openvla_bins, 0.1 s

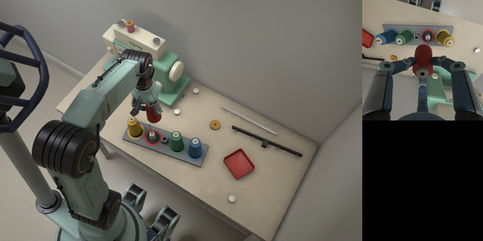R -104 -49 1129, 9 45 89, -64 -66 40, 35, tips 0 -25 146, 23 14 146, -22 13 146. Base. Camera 1230, -3 -46 -89

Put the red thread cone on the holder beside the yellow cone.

125 133 131 128 128 128 36 128 128 128 128 128 128 128 128 128 128 128 128
